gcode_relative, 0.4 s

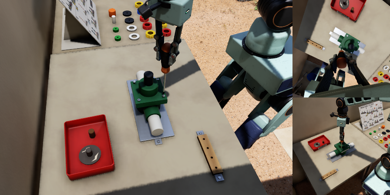R 440 13 269, -1 -1 -100, 54 -84 0, 28. Base. Camera 726 516 717, -27 -62 -74, -92 40 1

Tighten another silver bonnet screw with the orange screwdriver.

G91 G1 X-1.1 Y1.2 Z-0.2 A0.3 B0.2 C48.0 S0.0
